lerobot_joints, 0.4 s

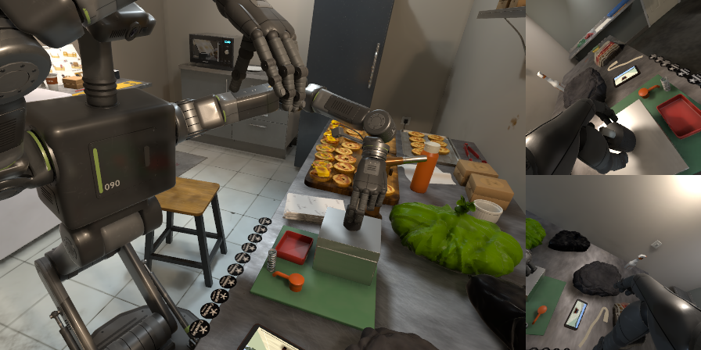R joints 139 5 -78 70 -87 104 -114, 435 46 501, 0 0 -100, 100 0 0, 96, tips 15 -12 123, 21 106 124, 4 106 125, -13 107 122, -28 104 102. L joints -58 119 57 77 138 -67 -67, 512 360 173, 0 0 -100, -34 94 0, 54, tips 15 -12 125, 24 -81 126, 6 -82 126, -10 -40 66, -22 -39 60. Torso joints 246. Base. Camera 716 -326 606, -53 71 -46, 78 62 7
{"right_j1.pos": 138.9, "right_j2.pos": 5.1, "right_j3.pos": -77.9, "right_j4.pos": 70.3, "right_j5.pos": -87.4, "right_j6.pos": 104.3, "right_j7.pos": -113.6, "right_grip.pos": 100, "right_thumb_x.pos": 14.9, "right_thumb_y.pos": -12.1, "right_thumb_z.pos": 123.1, "right_index_x.pos": 21.1, "right_index_y.pos": 105.6, "right_index_z.pos": 124.2, "right_middle_x.pos": 3.9, "right_middle_y.pos": 106.3, "right_middle_z.pos": 125.3, "right_ring_x.pos": -12.6, "right_ring_y.pos": 106.7, "right_ring_z.pos": 121.6, "right_little_x.pos": -28.2, "right_little_y.pos": 104.4, "right_little_z.pos": 102.2, "left_j1.pos": -57.8, "left_j2.pos": 118.6, "left_j3.pos": 56.8, "left_j4.pos": 77.3, "left_j5.pos": 138.4, "left_j6.pos": -67.3, "left_j7.pos": -67.3, "left_grip.pos": 56, "left_thumb_x.pos": 14.9, "left_thumb_y.pos": -12.2, "left_thumb_z.pos": 124.6, "left_index_x.pos": 24.2, "left_index_y.pos": -80.9, "left_index_z.pos": 125.5, "left_middle_x.pos": 6.4, "left_middle_y.pos": -81.6, "left_middle_z.pos": 125.8, "left_ring_x.pos": -9.9, "left_ring_y.pos": -39.8, "left_ring_z.pos": 65.7, "left_little_x.pos": -21.7, "left_little_y.pos": -39.0, "left_little_z.pos": 59.8, "t1.pos": 246.5, "forward.pos": 0.0, "left.pos": 0.0, "turn_left.pos": 0.0}

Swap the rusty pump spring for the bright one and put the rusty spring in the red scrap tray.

{"right_j1.pos": 138.9, "right_j2.pos": 5.1, "right_j3.pos": -77.9, "right_j4.pos": 70.3, "right_j5.pos": -87.3, "right_j6.pos": 104.3, "right_j7.pos": -113.6, "right_grip.pos": 100, "right_thumb_x.pos": 14.9, "right_thumb_y.pos": -12.0, "right_thumb_z.pos": 123.1, "right_index_x.pos": 21.1, "right_index_y.pos": 105.6, "right_index_z.pos": 124.3, "right_middle_x.pos": 3.9, "right_middle_y.pos": 106.3, "right_middle_z.pos": 125.3, "right_ring_x.pos": -12.6, "right_ring_y.pos": 106.7, "right_ring_z.pos": 121.6, "right_little_x.pos": -28.2, "right_little_y.pos": 104.3, "right_little_z.pos": 102.2, "left_j1.pos": -59.3, "left_j2.pos": 120.3, "left_j3.pos": 57.8, "left_j4.pos": 74.3, "left_j5.pos": 140.4, "left_j6.pos": -71.2, "left_j7.pos": -73.1, "left_grip.pos": 56, "left_thumb_x.pos": 14.8, "left_thumb_y.pos": -11.6, "left_thumb_z.pos": 124.6, "left_index_x.pos": 24.2, "left_index_y.pos": -81.1, "left_index_z.pos": 125.5, "left_middle_x.pos": 6.4, "left_middle_y.pos": -81.7, "left_middle_z.pos": 125.7, "left_ring_x.pos": -9.9, "left_ring_y.pos": -39.6, "left_ring_z.pos": 66.0, "left_little_x.pos": -21.6, "left_little_y.pos": -39.0, "left_little_z.pos": 59.9, "t1.pos": 246.5, "forward.pos": 0.0, "left.pos": 0.0, "turn_left.pos": 0.0}
